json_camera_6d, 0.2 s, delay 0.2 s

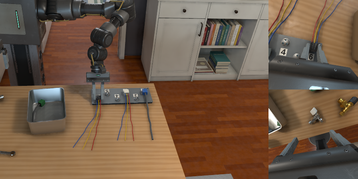R -626 -108 1302, -8 80 59, -100 -3 -9, 110. L -173 36 1420, 0 99 11, -99 2 -16, 25. Camera 913, 8 -80 -59
{"right": {"position": [-0.626, -0.108, 1.302], "rotation": [0.060, 0.596, -0.801, -0.995, -0.028, -0.095], "gripper": 0.110}, "left": {"position": [-0.173, 0.036, 1.420], "rotation": [0.161, 0.113, -0.980, -0.987, 0.023, -0.160], "gripper": 0.025}}

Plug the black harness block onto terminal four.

{"right": {"position": [-0.626, -0.108, 1.302], "rotation": [0.060, 0.595, -0.801, -0.995, -0.028, -0.095], "gripper": 0.110}, "left": {"position": [-0.172, 0.024, 1.412], "rotation": [0.161, 0.112, -0.981, -0.987, 0.024, -0.160], "gripper": 0.000}}
